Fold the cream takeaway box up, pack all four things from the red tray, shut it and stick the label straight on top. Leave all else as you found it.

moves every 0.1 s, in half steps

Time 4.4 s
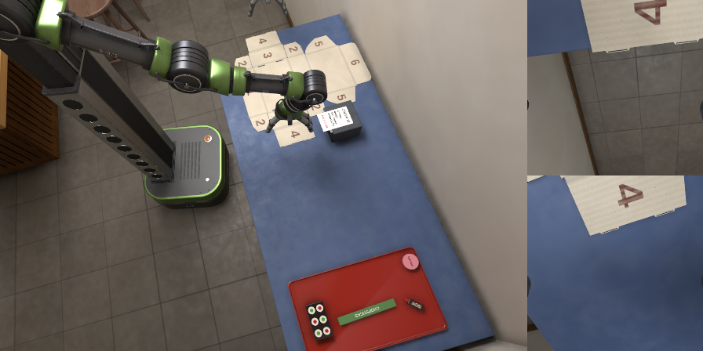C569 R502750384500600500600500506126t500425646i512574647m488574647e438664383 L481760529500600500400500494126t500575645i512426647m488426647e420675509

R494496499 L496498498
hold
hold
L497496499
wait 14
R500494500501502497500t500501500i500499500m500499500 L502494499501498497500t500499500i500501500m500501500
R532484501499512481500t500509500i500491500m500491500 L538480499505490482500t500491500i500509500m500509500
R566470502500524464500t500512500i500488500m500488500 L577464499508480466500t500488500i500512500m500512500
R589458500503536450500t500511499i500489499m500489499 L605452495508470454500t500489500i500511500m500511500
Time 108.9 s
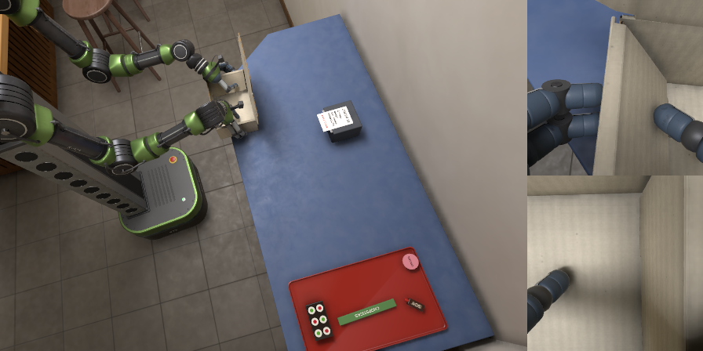C569 R452780405536593505528494404072t500457644i512545646m488546646e358740355 L447775457570568519525501403031t500534629i512486631m488486631e318741453

Lt500479490i500514492m500512492
Lt500485492
Lt500489496i500516492m500514492
Lt500492498m500514493
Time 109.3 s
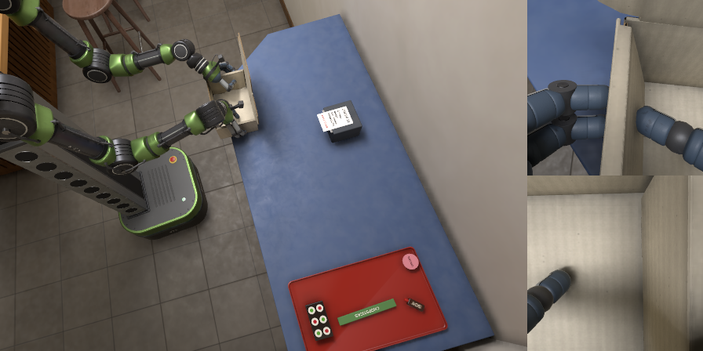C569 R452780405535593505528494404066t500458643i512541642m488540643e358740355 L447775457570568520526501403014t500521624i512490629m488490629e318741453

L501498494497500499500
L501496494488500496500t500492498i500515492
L501494494477500494500i500515491
L501492494471502493500t500491497m500514491
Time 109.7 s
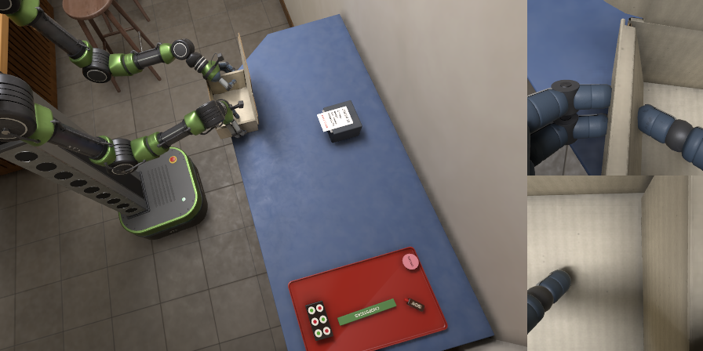C569 R452780405535593505528494404066t500458643i512541641m488540643e358740355 L447775458572568516526495403014t500521626i512491631m488490630e318741453

L503492493468502492500
L503492493477500494500
L502492492
hold
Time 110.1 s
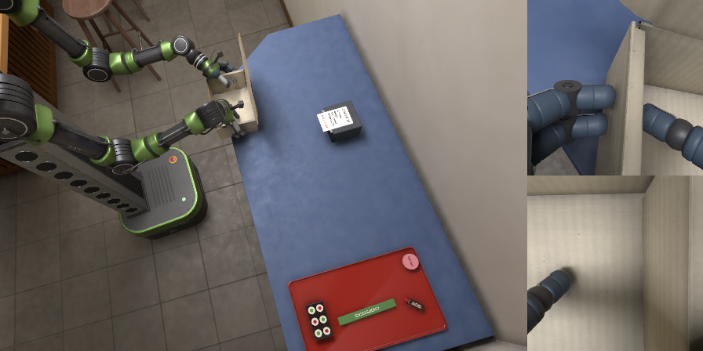C569 R452780405535593505528494404066t500458643i512542641m488541643e358740355 L447775458574567506525481405015t500522627i512492630m488489631e317741454

hold
L501496487503508501500t500492496i500510493m500512492
L499498484508514504500t500497499i500503498m500505498
L498500482509520506500t500501500i500499500m500499500
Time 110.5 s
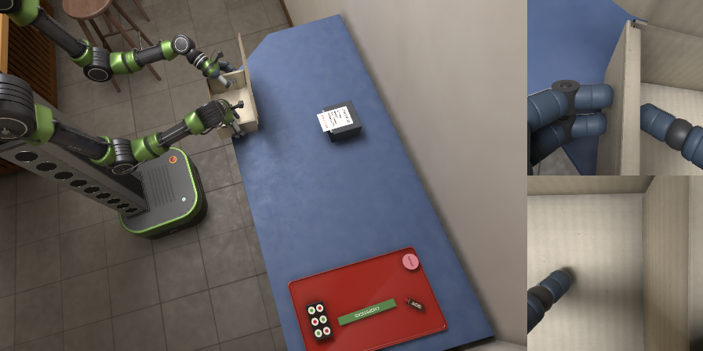C569 R452780405535593504528494404066t500458643i512542641m488541643e358740355 L447775457573568505521484403016t500522627i512490631m488488631e318741454

L497504481511520509500t500503500i500499500m500498500
L495510482508512516500t500505500i500499499m500498499
L492514484507500524500t500505500i500499498m500498498
L489518483506492530500t500508502i500487498m500488498
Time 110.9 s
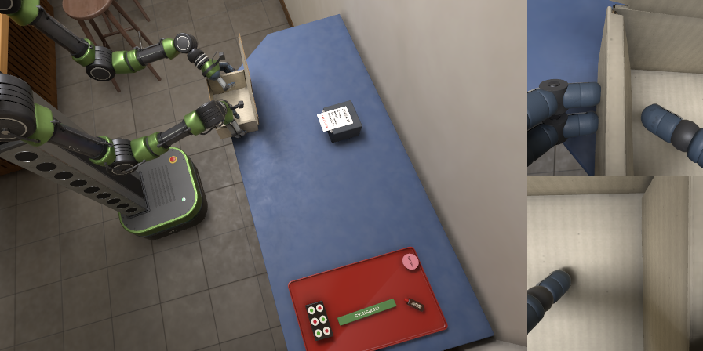C569 R452780405535593504528494404066t500458643i512541641m488541643e358740355 L446776455567574505517491402027t500527627i512483632m488482632e321740455

L487520484507490532500t500505502i500486497m500487498
L487522484505492533500i500487497m500488498
L488522489504492531500i500494499m500495500
Rt500497502i500504505m500505504 L487520492502494525500i500501501m500501501
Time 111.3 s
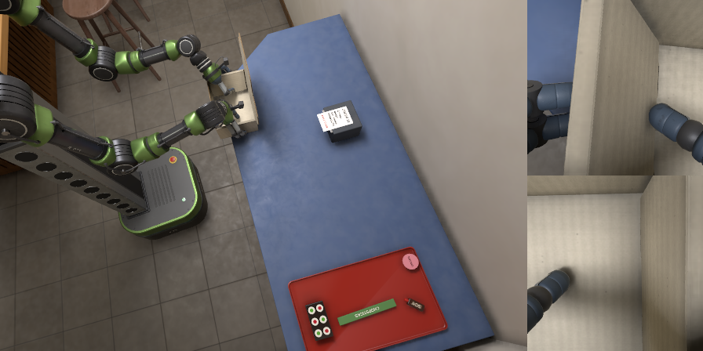C569 R452780405535593505528494404067t500457643i512541641m488541643e358740355 L443780452551585510523498403044t500531629i512470629m488470630e325739454

Rt500499502i500500501m500500499 L491516497502496518500m500503500
Rt500500501i500500501m500501500 L493512500i500504501m500505500
Rt500498502i500497499m500498499 L497508502i500505500m500505500
Rt500497502i500504503m500504503 L498504504i500505500m500505500
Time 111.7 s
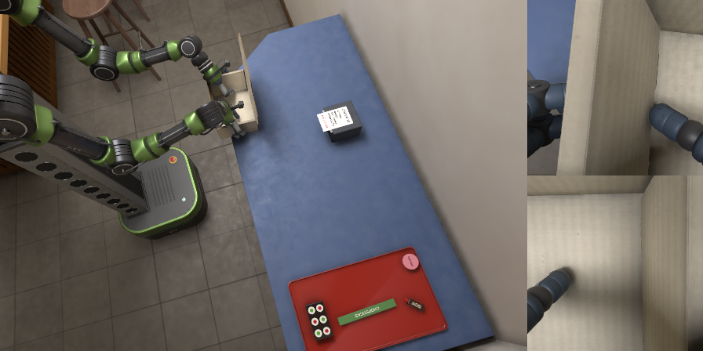C569 R452780405535593505528494404067t500457644i512542643m488542644e358740355 L442781452546588511524500403040t500531629i512474631m488474631e327739454

Rt500499501i500498497m500498498 L499502506i500505500m500499500
Ri500497497 L499500506498502501500t500496498i500502499m500502499
L499500506496502501500t500488495i500505497m500507497
L499498506494504499500t500482491i500510495m500512495
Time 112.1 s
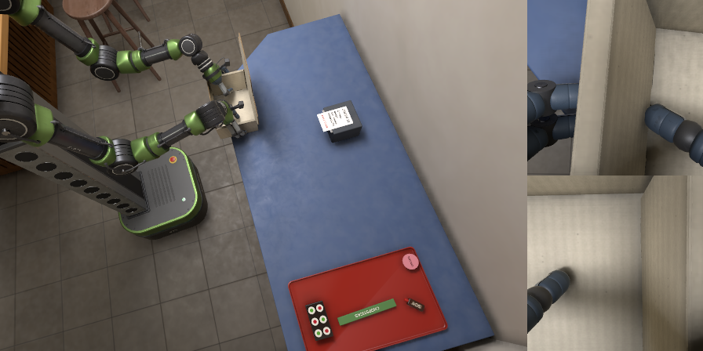C569 R452780405535593505528494404066t500457643i512541641m488540642e358740355 L442782453546588509523498403030t500525627i512478629m488478629e327739454

L498496508492504498500t500484492i500511495m500511495
L498496508491504497500t500488496i500512496m500513496
L497494507491504497500i500512496m500512496
L497494507491506497500t500489497m500512496
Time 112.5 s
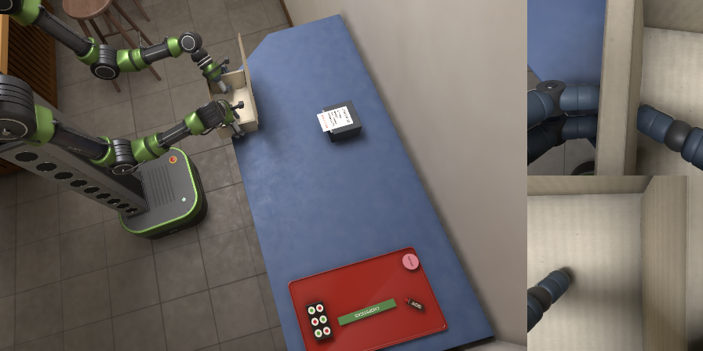C569 R453780405535593505528494404066t500457643i512541641m488540641e358740355 L441781454548588503520493402020t500521626i512484629m488483629e327739455

L499496506491506497500t500487495i500511496
L501496504492504498500t500486494i500511495m500512494
L501496504494504499500
hold
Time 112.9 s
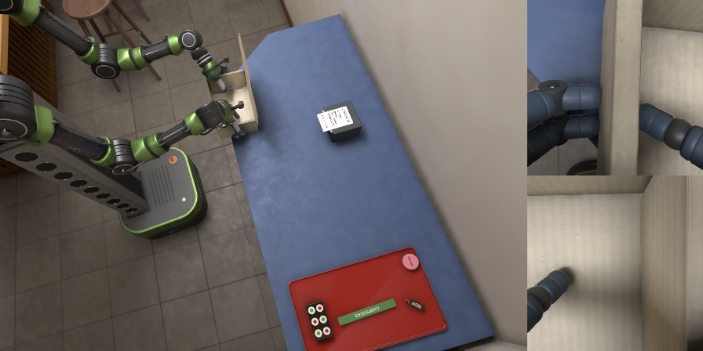C569 R453780405535593505528494404066t500457643i512541641m488540641e358740355 L441781454548588498518488402019t500521627i512484629m488484629e327739456

hold
Lt500485493i500511495m500512494
hold
Li500512495m500513493
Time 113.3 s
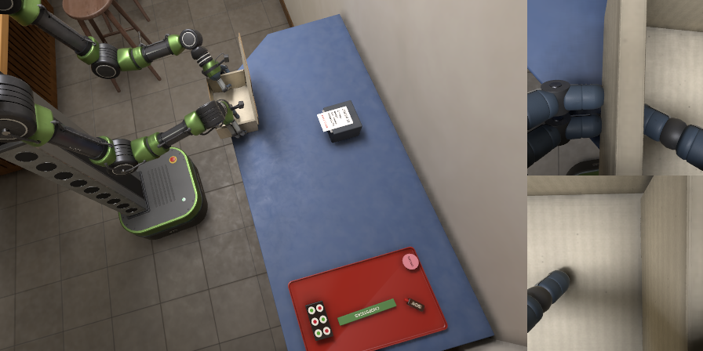C569 R453780405535593505528494404066t500457643i512541641m488540641e358740355 L441781455548588498517488402015t500518627i512486629m488486629e327739456

hold
Lt500487493i500512494m500514492
hold
hold
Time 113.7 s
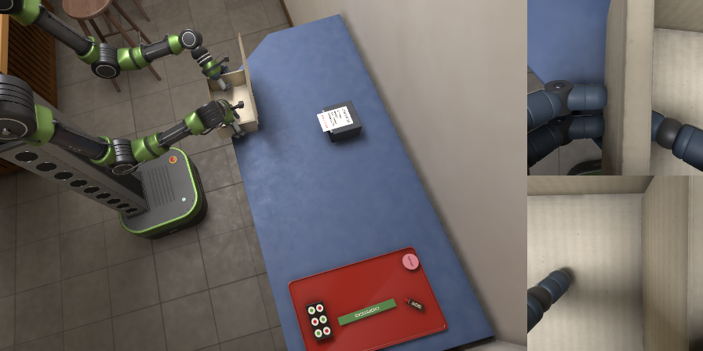C569 R453780405535593505528494404066t500457643i512541641m488540641e358740355 L441781455549587498517488402010t500515626i512488629m488487629e327739456

Lt500489495i500512494m500514492
hold
Lt500490495i500512494m500514492
Li500513494m500514492
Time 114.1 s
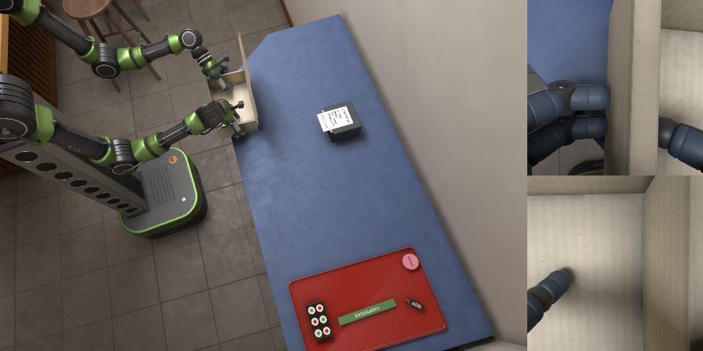C569 R452780405535593505528494404066t500458643i512541641m488540641e358740355 L441781455549587498517488402006t500512626i512489629m488489629e327739456

Lt500491495m500515491
Lt500491496m500514492
L501500494504496499500t500492497i500511494m500513492
L503506493514492500500t500493497i500510494m500512492
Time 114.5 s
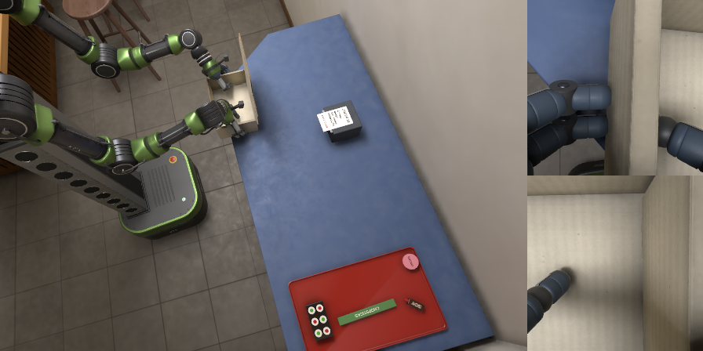C569 R452780405535593504528494404066t500458643i512541641m488540641e358740355 L441781456549587500519490402005t500512627i512490630m488490630e327739456

L503512493520488501500t500494497
L503518493522488500500i500509495m500511493
L503524493514492500500t500495498
L503532493t500496499i500508496
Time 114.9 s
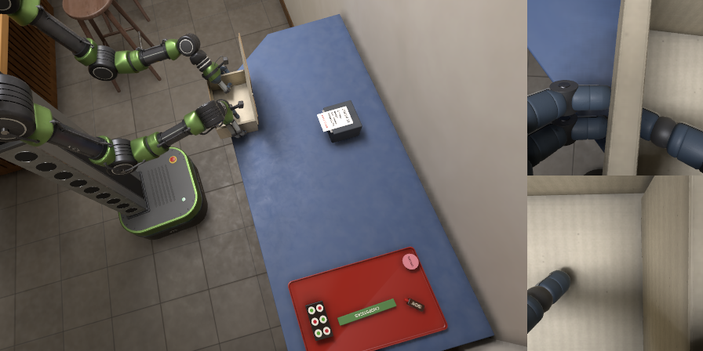C569 R452780405536593504528494404066t500457643i512541641m488540641e358740355 L442782456549586513524501403004t500512626i512490629m488490628e325739454

L501536494t500494496i500507497m500508498
L501538494
L501538494
Lt500494497
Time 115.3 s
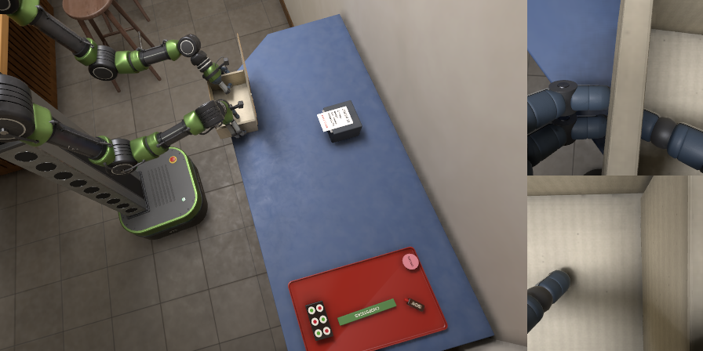C569 R452780405536593504527494404066t500457643i512541641m488540641e358740355 L442783456549586513525500403004t500511625i512490629m488489629e326739454

hold
hold
R498502497494500502500 L501516494
R496476498497500499500 L502502496500500500500
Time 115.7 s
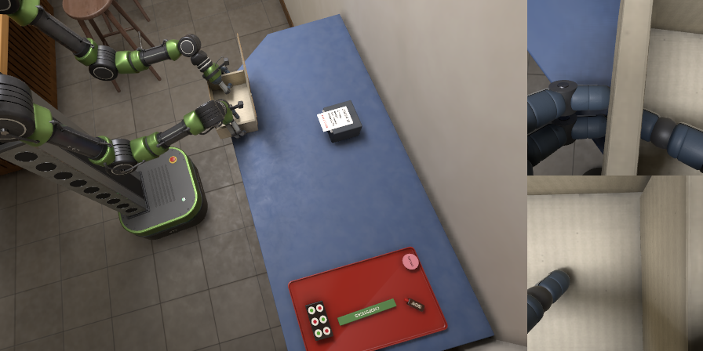C569 R452780405535593504527494404066t500457644i512541641m488540641e358740355 L442783456548587513525501403004t500511626i512490629m488489629e326739454

R494440499499498498500 L502498496
R493406500 L501498497501500497500
R484384498t500497501i500501505m500505505
R483376492501500497500i500505507m500506506
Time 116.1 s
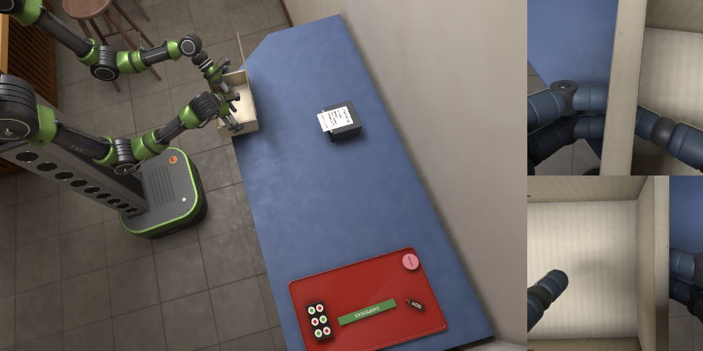C569 R451764405536593504528493404072t500454645i512543644m488544644e359740355 L443782455549587512524500403004t500512626i512491629m488490630e325739454

R497382466503500493500t500494501i500510506m500508504
R516396434506500487500t500498500i500504502m500502501
R534412403507500481500t500492500i500507499m500507500
R544422386509500477500t500494500i500504499m500505500
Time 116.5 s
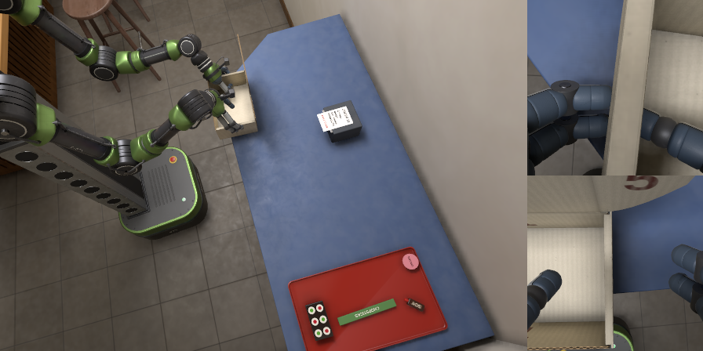C569 R454746393544589508527495404085t500448645i512551647m488550647e362739354 L442782455549586513524500403004t500512626i512491629m488490630e325739454

R548426377509500474500t500489500i500510499m500511500
R551428375511500473500t500496500i500504500m500504500
R549430376511500473500t500490500i500510500m500510500
R549430376511500473500t500496500i500504500m500505500
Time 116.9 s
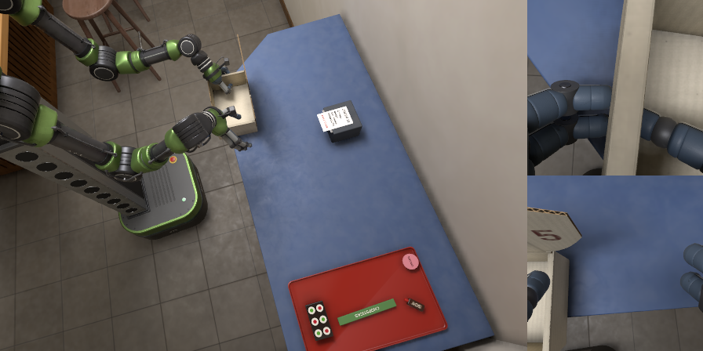C569 R464733371557581514527497404104t500438646i512560647m488560647e366739348 L442782455549586513524500403004t500512626i512491629m488490630e325739454

R549430376510500472500t500489500i500511500m500511500
R549430376510500472500t500496500i500505500m500505500
R549430376511500473500t500489500i500511500m500511500
R546434382509500474500
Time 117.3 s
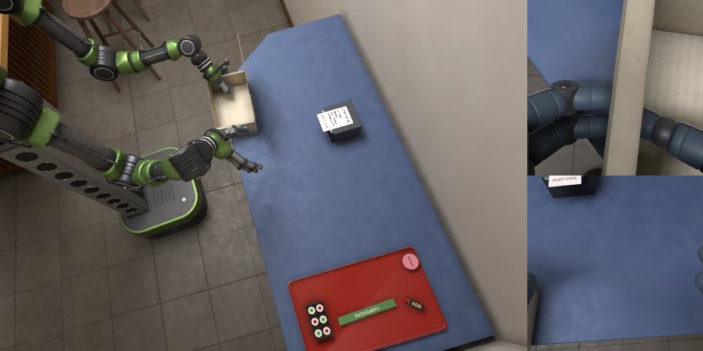C569 R473721349570569519527500404126t500428646i512571647m488571647e372736339 L442782455549586513524500403004t500512626i512491629m488490630e325739454

R532452418507500481500
R515476458i500501500
hold
hold
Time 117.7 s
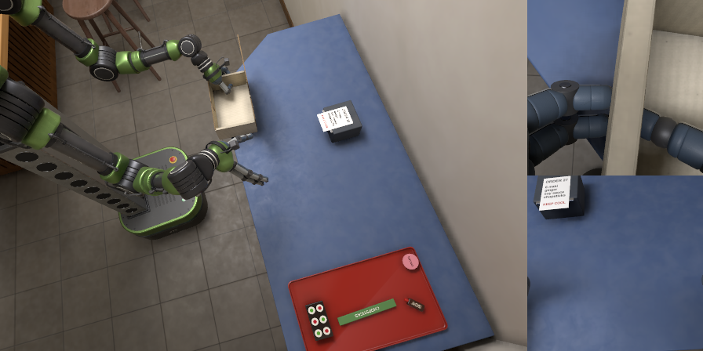C569 R477716341574564521527500404126t500425646i512574647m488574647e376734334 L442782455549587513524500403004t500512626i512491629m488490630e325739454

hold
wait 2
R498500504
R499500506
hold
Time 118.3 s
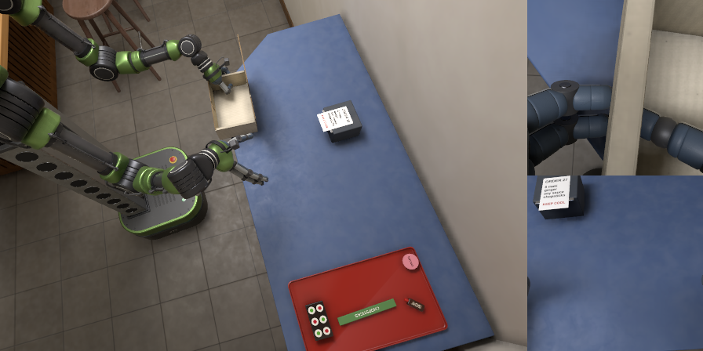C569 R477716342574564521527500404126t500425646i512574647m488574647e376734334 L442782455549587513524500403004t500512626i512491629m488490630e325739454

hold
hold
B500499500
B501494500
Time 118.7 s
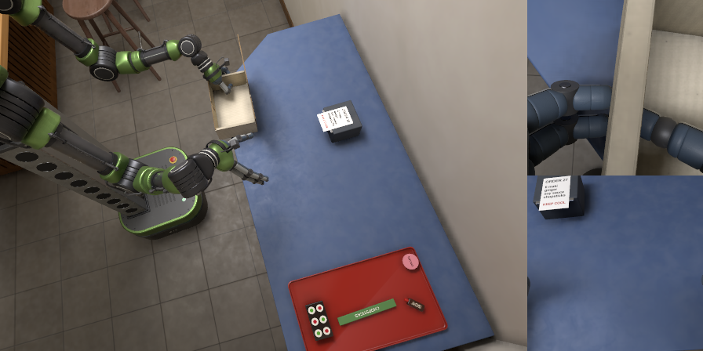C569 R477716342574564521527500404126t500425646i512574647m488574647e376734334 L442782455549587513524500403004t500512626i512491629m488490630e325739454

B501486500
B502478500
B503470500
B503462500
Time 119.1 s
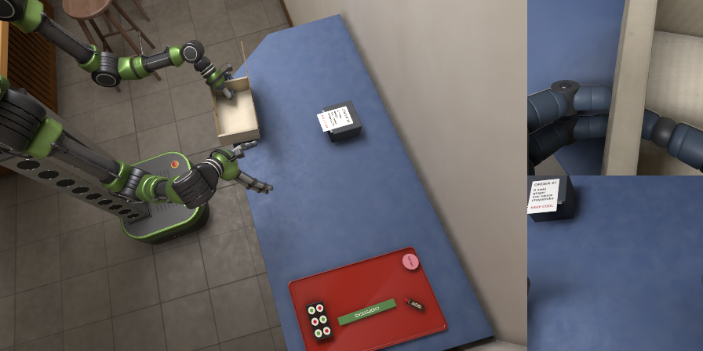C569 R481716333574564520527499404126t500425646i512574647m488574647e379734327 L447782446549586512524500403004t500512626i512491629m488490630e329739446

B503455500
B504450500
B505445500
B506441500
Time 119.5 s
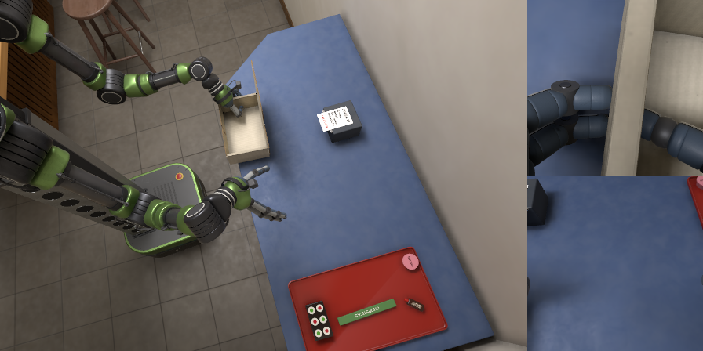C569 R491716312574564521527500404126t500425646i512574647m488574647e388734307 L456782425549586512524500403004t500512626i512491629m488490630e338739427

B506439500
B505437500
B505435500
B506435500
